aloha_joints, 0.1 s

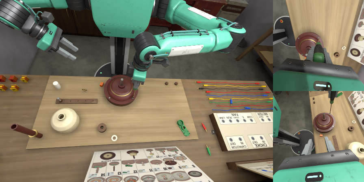R joints 79 76 -63 130 -57 69 -38, 413 -216 260, 0 67 -74, 100 1 1, 44. L joints 103 29 -92 105 101 -91 -25, 532 66 215, 1 0 -100, 98 -20 1, 29. Torso joints 576. Base. Camera 848 -26 694, -49 16 -86, 6 99 15
[1.789, 0.498, -1.602, 1.839, 1.767, -1.586, -0.430, 0.26, 1.381, 1.328, -1.102, 2.267, -0.992, 1.212, -0.660, 0.40, 0.576, 0.000, 0.000, 0.000]

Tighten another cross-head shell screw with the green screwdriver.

[1.816, 0.499, -1.633, 1.845, 1.778, -1.560, 0.059, 0.00, 1.380, 1.329, -1.102, 2.268, -0.992, 1.212, -0.660, 0.40, 0.576, 0.000, 0.000, 0.000]
